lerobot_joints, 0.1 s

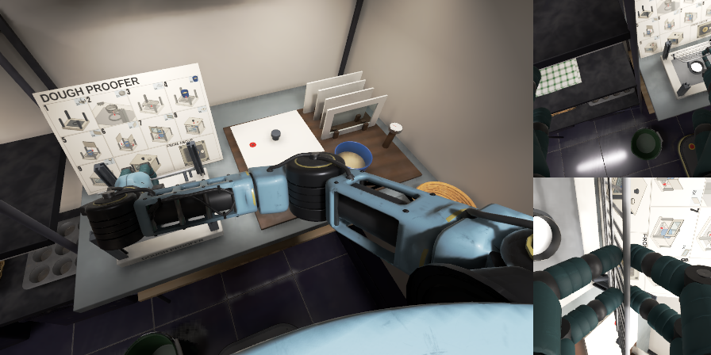R joints 60 -7 -86 81 8 -89 86, 524 126 181, 79 -1 -62, 62 -1 79, 0, tips 18 -7 128, 19 8 129, -19 9 129, -19 -7 128. L joints 38 105 26 91 -68 106 -98, 330 465 658, 72 -12 -68, -28 -95 -14, 112, tips 19 66 131, 19 -66 131, -19 -66 131, -19 66 131. Torso joints 865. Base. Head -20 54. Camera 121 -22 655, 55 -20 -81, -34 -94 0
{"right_j1.pos": 59.9, "right_j2.pos": -6.6, "right_j3.pos": -86.0, "right_j4.pos": 81.2, "right_j5.pos": 7.5, "right_j6.pos": -88.8, "right_j7.pos": 86.3, "right_grip.pos": 0, "right_thumb_x.pos": 18.5, "right_thumb_y.pos": -7.4, "right_thumb_z.pos": 127.7, "right_index_x.pos": 18.6, "right_index_y.pos": 8.1, "right_index_z.pos": 129.4, "right_middle_x.pos": -18.6, "right_middle_y.pos": 8.5, "right_middle_z.pos": 129.4, "right_ring_x.pos": -18.6, "right_ring_y.pos": -6.9, "right_ring_z.pos": 127.9, "left_j1.pos": 38.5, "left_j2.pos": 104.6, "left_j3.pos": 26.3, "left_j4.pos": 90.7, "left_j5.pos": -67.6, "left_j6.pos": 106.1, "left_j7.pos": -97.7, "left_grip.pos": 100, "left_thumb_x.pos": 18.6, "left_thumb_y.pos": 66.1, "left_thumb_z.pos": 131.0, "left_index_x.pos": 18.6, "left_index_y.pos": -66.1, "left_index_z.pos": 131.0, "left_middle_x.pos": -18.6, "left_middle_y.pos": -66.1, "left_middle_z.pos": 131.0, "left_ring_x.pos": -18.6, "left_ring_y.pos": 66.2, "left_ring_z.pos": 131.0, "t1.pos": 865.3, "forward.pos": 0.0, "left.pos": 0.0, "turn_left.pos": 0.0, "pan.pos": -20.0, "tilt.pos": 54.3}

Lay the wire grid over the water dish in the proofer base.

{"right_j1.pos": 59.0, "right_j2.pos": -6.9, "right_j3.pos": -86.7, "right_j4.pos": 79.2, "right_j5.pos": 6.6, "right_j6.pos": -86.9, "right_j7.pos": 86.9, "right_grip.pos": 0, "right_thumb_x.pos": 18.4, "right_thumb_y.pos": -1.9, "right_thumb_z.pos": 125.6, "right_index_x.pos": 18.6, "right_index_y.pos": -6.4, "right_index_z.pos": 121.9, "right_middle_x.pos": -18.6, "right_middle_y.pos": -5.7, "right_middle_z.pos": 121.8, "right_ring_x.pos": -18.6, "right_ring_y.pos": 2.2, "right_ring_z.pos": 124.8, "left_j1.pos": 38.5, "left_j2.pos": 104.6, "left_j3.pos": 26.3, "left_j4.pos": 90.7, "left_j5.pos": -67.6, "left_j6.pos": 106.1, "left_j7.pos": -97.7, "left_grip.pos": 100, "left_thumb_x.pos": 18.6, "left_thumb_y.pos": 66.1, "left_thumb_z.pos": 131.0, "left_index_x.pos": 18.6, "left_index_y.pos": -66.2, "left_index_z.pos": 131.0, "left_middle_x.pos": -18.6, "left_middle_y.pos": -66.2, "left_middle_z.pos": 131.0, "left_ring_x.pos": -18.6, "left_ring_y.pos": 66.2, "left_ring_z.pos": 131.0, "t1.pos": 865.4, "forward.pos": 0.0, "left.pos": 0.0, "turn_left.pos": 0.0, "pan.pos": -20.0, "tilt.pos": 54.3}
